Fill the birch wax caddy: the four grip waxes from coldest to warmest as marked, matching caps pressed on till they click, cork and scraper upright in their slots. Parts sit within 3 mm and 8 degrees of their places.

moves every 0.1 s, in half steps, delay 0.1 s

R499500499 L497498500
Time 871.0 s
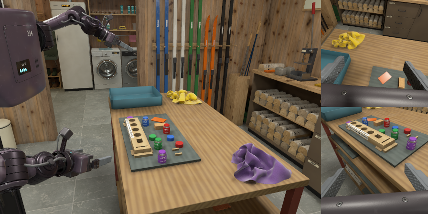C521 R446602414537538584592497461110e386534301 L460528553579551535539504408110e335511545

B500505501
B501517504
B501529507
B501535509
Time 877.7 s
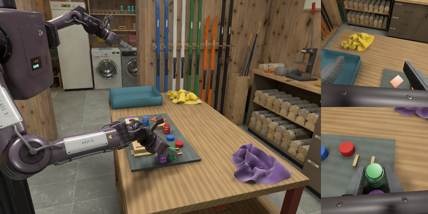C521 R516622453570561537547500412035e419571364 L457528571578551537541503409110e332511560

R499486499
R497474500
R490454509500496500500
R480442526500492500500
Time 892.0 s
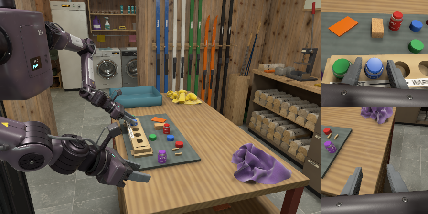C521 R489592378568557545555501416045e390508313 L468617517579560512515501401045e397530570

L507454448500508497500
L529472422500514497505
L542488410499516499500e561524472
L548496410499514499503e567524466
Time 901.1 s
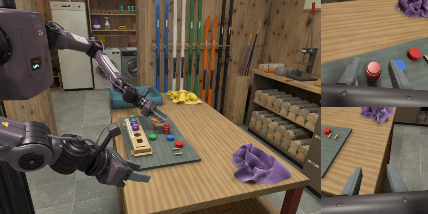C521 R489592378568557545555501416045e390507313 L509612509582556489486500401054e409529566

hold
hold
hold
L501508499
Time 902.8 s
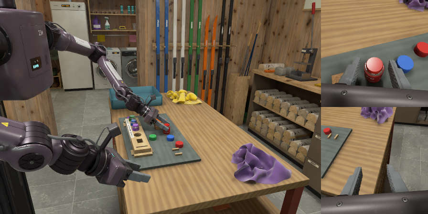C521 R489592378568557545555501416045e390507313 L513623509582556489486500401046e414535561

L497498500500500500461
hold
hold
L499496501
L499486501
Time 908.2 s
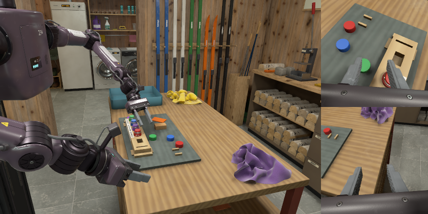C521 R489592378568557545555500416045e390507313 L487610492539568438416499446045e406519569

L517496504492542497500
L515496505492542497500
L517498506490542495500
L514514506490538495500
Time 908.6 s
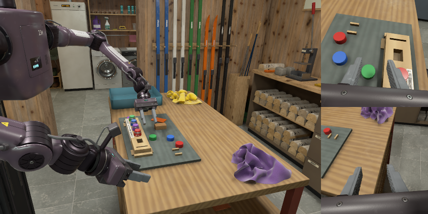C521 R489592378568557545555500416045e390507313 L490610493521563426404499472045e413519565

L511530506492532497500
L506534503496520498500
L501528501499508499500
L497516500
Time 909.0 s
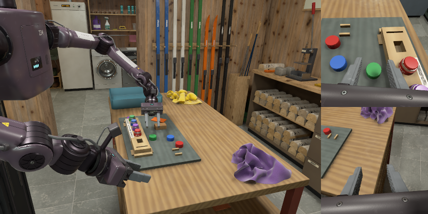C521 R489592378568557545555501416045e390507313 L493616494506559420400500492045e424523558

hold
hold
hold
L499510499
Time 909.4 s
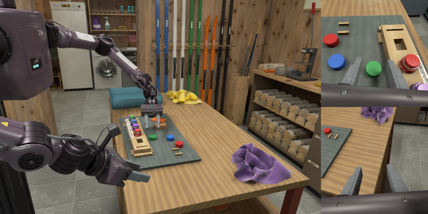C521 R489592378568557545555500416045e390507313 L493617494506559420400500492045e425524557

L499522493
L498534489
L498540486
L496536487
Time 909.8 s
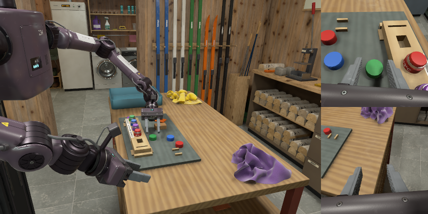C521 R489592378568557545555501416045e390507313 L493625492506559420400500492045e427529553

L498524491500500500460
L499512496500500500460
L497502500500500500460
hold
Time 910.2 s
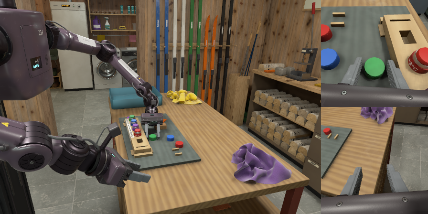C521 R489592378568557545555501416045e390507313 L493628490506559419400500492045e428531551

hold
L497500500500500500463
L497496500
L499486501
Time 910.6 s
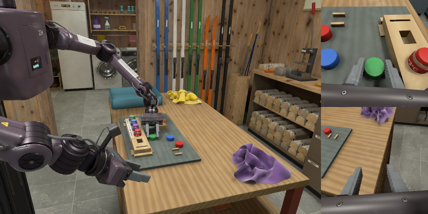C521 R489592378568557545555501416045e390507313 L493628490506559420400500492036e428531551

L499470501
L496444501
L494422505500496500500
L486426518504482502500
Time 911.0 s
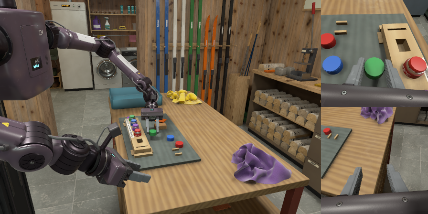C521 R489592378568557545555501416045e390507313 L493619490507559420400500492036e426527555

L477442529507470505500
L473468536507462505500
L473490538508460503500
L474500540510460505500
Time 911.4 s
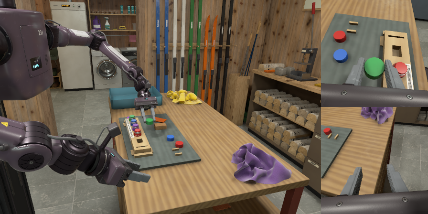C521 R489592378568557545555500416045e390507313 L488609497524564427405498468036e412519566

L474500540508458503500
L471500540507458502500
L471500540503458500500
L471500540501458499500
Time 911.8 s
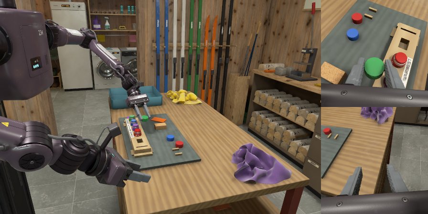C521 R489592378568557545555501416045e390507313 L483609506544569442421499439036e397517572

L471500543503458497500
L471498543502458496500
L470498541500458497500
L470498541499458496500
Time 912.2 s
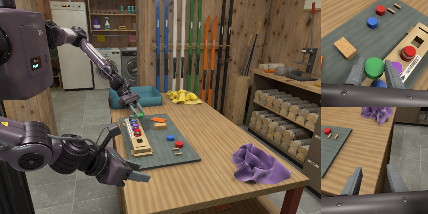C521 R489592378568557545555500416045e390508313 L475609517563568463448501414036e381515575

L471498543498458491500
L471498543496458490500
L470498541496458490500
L471498537496462490500
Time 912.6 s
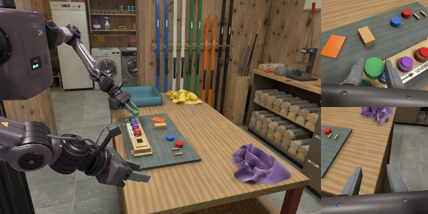C521 R489592378569557545555500416045e390508313 L470609525575564481475501403036e376513575

L474500534496466490500
L482510525499478493500
L490518512500490497500
L496512504
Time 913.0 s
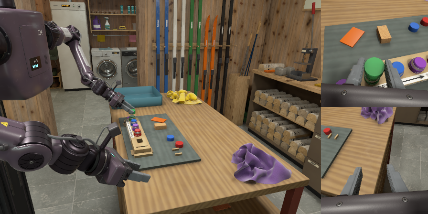C521 R489592378569557545555500416045e390508313 L466610531581559497496500400036e375514575

L497504500500498500500
hold
hold
L499504499
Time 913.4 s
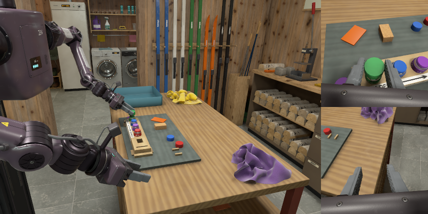C521 R489592378569557545555500416045e390508313 L465612532581559498497500400036e377515575

L500512500
L500516500
L499516501
L497520500
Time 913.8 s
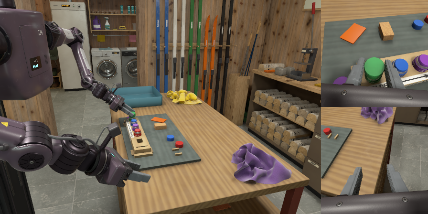C521 R489592378568557545555500416045e390508313 L466614532581559498497500400036e379516575

L497524500
L499520501
L496522501
hold
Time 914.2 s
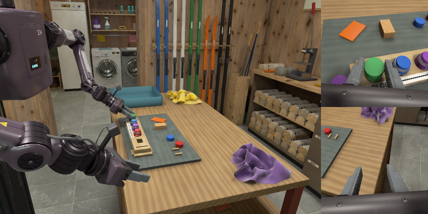C521 R488592377569557545555500416045e390508313 L466617532582557498497500400036e383519574

hold
L497512503
L496500501
L496492501
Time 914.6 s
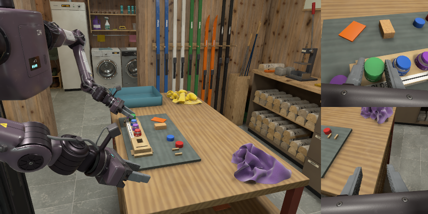C521 R489593378569557545555501416045e390508313 L466617532581558498497500400036e382519575

L497484500
L497484500
hold
hold
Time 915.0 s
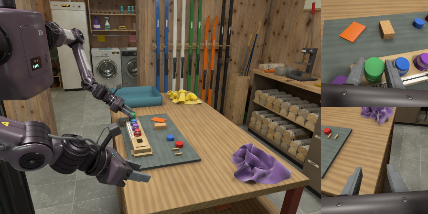C521 R489592378568557545555500416045e390508313 L466615532581559498497500400036e380517575

hold
hold
hold
hold
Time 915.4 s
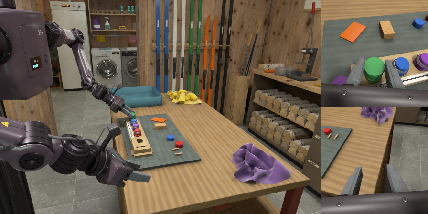C521 R489592378568557545555500416045e390508313 L466615532581559498497500400036e380517575

L497502500
L497506500
L497508500
L497508500500500500515
L497506500500500500510
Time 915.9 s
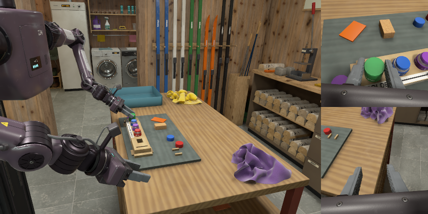C521 R489592378568557545555500416045e390508313 L465617532581559498497500400036e381518575

hold
hold
L499496501
L494488500
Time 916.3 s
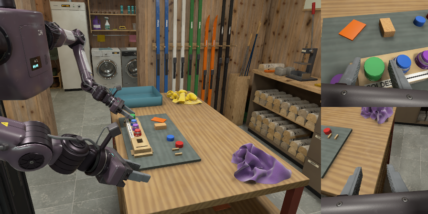C521 R489592378568557545555500416045e390508313 L465618532581559498497500400047e381518575

L490474498
L491454490
L501442477500502497500
L533458459
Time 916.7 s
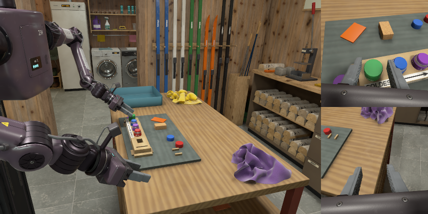C521 R489592378568557545555500416045e390508313 L464612531581559498497500400046e377515575

L565480444499502499503
L582494439499504499500
L584498440500504497504
L579498439
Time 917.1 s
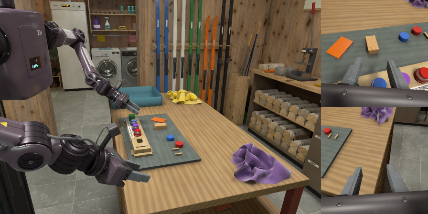C521 R489592378568557545555500416045e390508313 L479606518582558495494500400048e390521573

L575496437500502497500
L575496437500504497500
L577498439e581520464
L578502440500504500500
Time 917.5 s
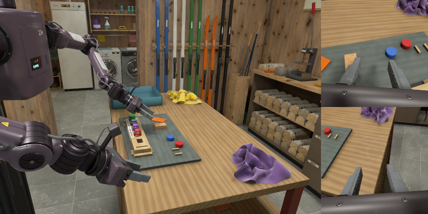C521 R489592378568557545555500416045e390507313 L495606506583556494493500400050e403527569

L575512443500504497503
L556536457
L532554473
L513546488
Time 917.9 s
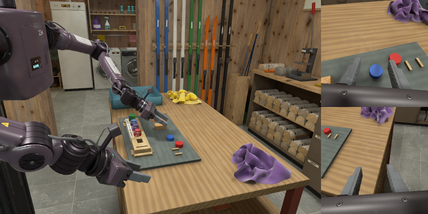C521 R489593378568557545555501416045e390507313 L511610493583555492491500400050e418532559

L500530497
L496514501
hold
L497500503
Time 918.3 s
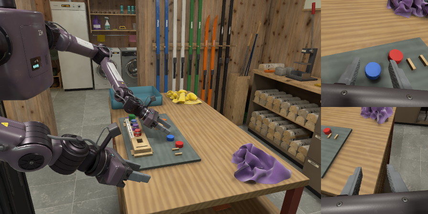C521 R489592378568557545555501416045e390507313 L513618491583555492491500400053e421537555

hold
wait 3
L498500504
hold
hold
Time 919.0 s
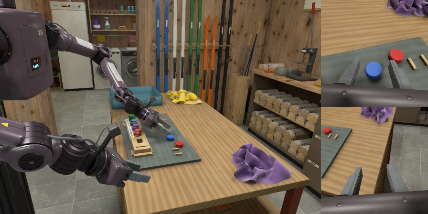C521 R489592378568557545555501416045e390507313 L513618492583555492491500400053e421537555

hold
L500508500
L504518499
L510532499
L511540498
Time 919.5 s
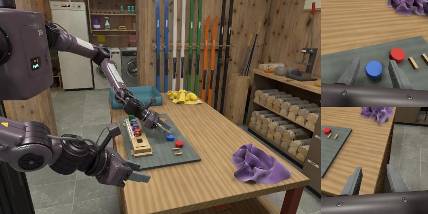C521 R489592378568557545555501416045e390507313 L514620492583555492491500400053e422538554

L510534499
L506522500
L501510501
hold
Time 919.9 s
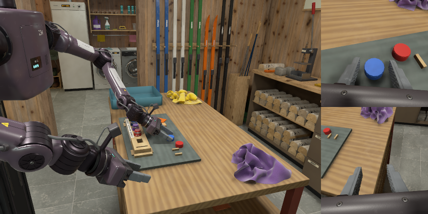C521 R489592378568557545555501416045e390507313 L517628491583555492491500400053e424542549

hold
L497498500500500500460
L499498501500500500460
L499498501500500500460
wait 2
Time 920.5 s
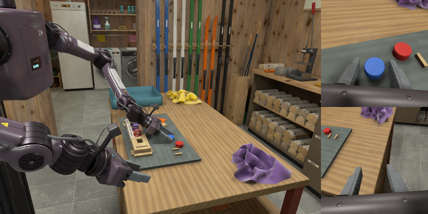C521 R489592378568557545555501416045e390507313 L517628491583555492491500400053e424542549

hold
hold
hold
L499498501500500500460
L499498501500500500490
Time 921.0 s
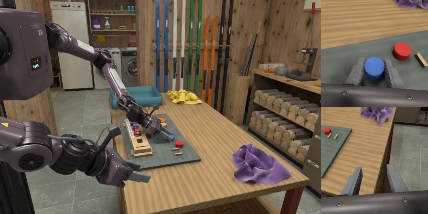C521 R489592378568557545555501416045e390507313 L517628491583555492491500400035e424542549

L499496501500500500490
L499486501500500500490
L494472503
L477454513499498499500
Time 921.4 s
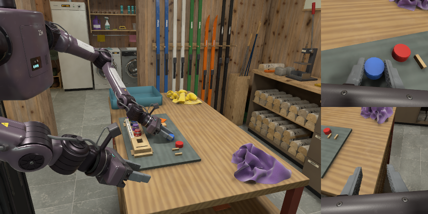C521 R489592378568557545555501416045e390507313 L517625491583555493491500400035e423541551

L455444525499494499500
L429454541500490500500
L413472550500486500500e451474544
L405482554500486500500e451476539
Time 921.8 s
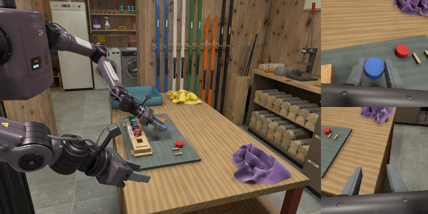C521 R489592378568557545555501416045e390507313 L505616498583555497496500400035e417535559

L404482555500486500500
L404482555499484499500
L405482554500484497500
L410484550501486499500
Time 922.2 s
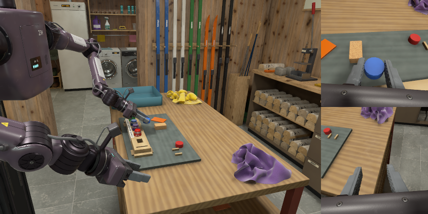C521 R489592378568557545555501416045e390507313 L484612510583555506508499400035e404530567

L420488546500488500500
L445500531500492500500
L471512516501496499500
L490512507
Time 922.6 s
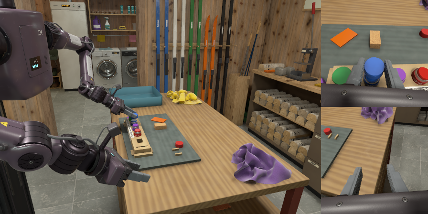C521 R489592378569557545555500416045e390508313 L470610518582555512515500401035e394528571

L497504503500498500500
hold
hold
hold
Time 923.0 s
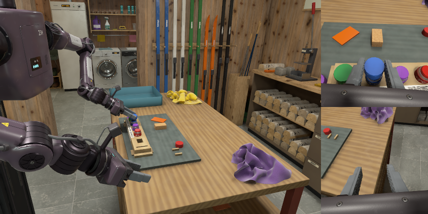C521 R489592378568557545555501416045e390508313 L469612518582555513516500401035e395529571

hold
L499500499
hold
L499500499
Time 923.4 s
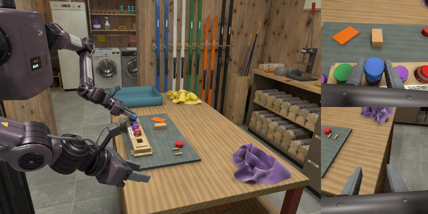C521 R489592378568557545555501416045e390508313 L469612518582555513516500401035e395529571

hold
hold
L497506500
L497516500
L497524500
